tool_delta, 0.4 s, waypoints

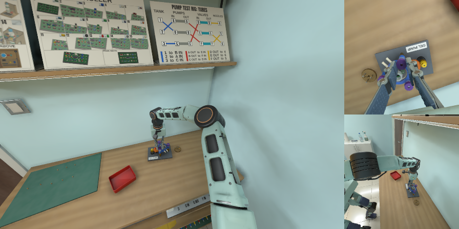R -92 637 597, 0 100 0, -99 0 -16, 23. Base. Camera 1536, 0 52 85, 100 0 0

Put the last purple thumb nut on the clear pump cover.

R500500507500500500477
